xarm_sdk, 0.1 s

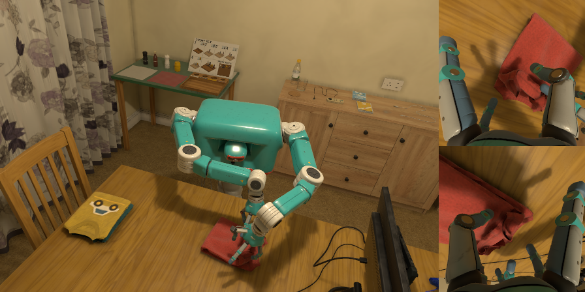R 461 126 82, 17 9 -98, 49 85 17, 80, tips 0 -47 123, 96 0 108, 0 47 123, -94 0 111. L 597 88 102, -7 -30 -95, -49 -82 30, 81, tips 0 47 123, 96 0 109, 0 -47 123, -96 0 109. Base. Camera 1340 22 1056, -82 -7 -56, -13 99 7
right.set_servo_cartesian([460.9, 126.4, 81.8, 170.2, 5.9, 149.1])
right.set_gripper_position(542)
right.move_thumb(0.0, -46.7, 122.8)
right.move_index(96.5, 0.0, 108.4)
right.move_middle(0.0, 47.0, 122.9)
right.move_ring(-93.6, 0.0, 110.9)
left.set_servo_cartesian([596.8, 88.0, 102.5, 162.6, -5.3, -29.4])
left.set_gripper_position(544)
left.move_thumb(0.0, 47.1, 122.8)
left.move_index(95.8, 0.0, 108.6)
left.move_middle(0.0, -47.0, 122.9)
left.move_ring(-96.1, 0.0, 108.5)
base.move(0.0, 0.0, 0.0)

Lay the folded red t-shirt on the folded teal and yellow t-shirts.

right.set_servo_cartesian([456.1, 122.5, 92.1, 168.5, 4.2, 149.3])
right.set_gripper_position(541)
right.move_thumb(0.0, -47.0, 122.9)
right.move_index(95.9, 0.0, 108.2)
right.move_middle(0.0, 47.5, 122.9)
right.move_ring(-96.1, 0.0, 108.4)
left.set_servo_cartesian([598.4, 85.6, 109.9, 167.3, -4.1, -29.7])
left.move_thumb(0.0, 47.3, 123.3)
left.move_index(95.6, 0.0, 109.0)
left.move_middle(0.0, -47.8, 122.7)
left.move_ring(-95.5, 0.0, 108.5)
